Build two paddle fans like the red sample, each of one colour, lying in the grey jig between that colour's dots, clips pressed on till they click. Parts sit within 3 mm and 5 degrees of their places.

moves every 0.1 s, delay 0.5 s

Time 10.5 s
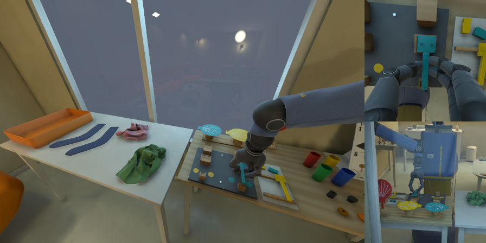C530 R572625348511597523595497467011t500484676i515517678m485517678e652497291

R497504500
R498504500
R499502500
R499502499
R499502499
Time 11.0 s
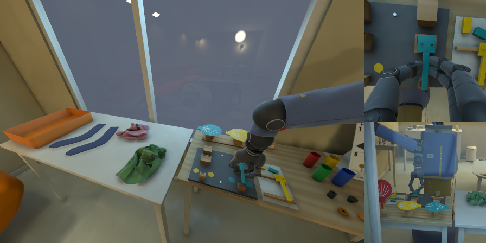C530 R572625348511597523595497468011t500484676i515517678m485517678e652497291

R499502499
R498502500
hold
R499500499
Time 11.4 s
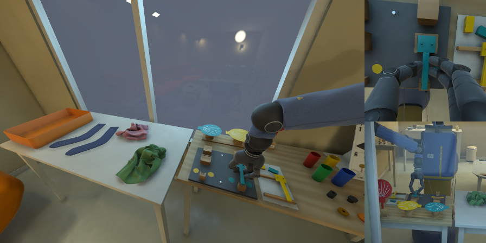C530 R572628348511597523595497468011t500484676i515517678m485517678e652499292

hold
hold
hold
hold
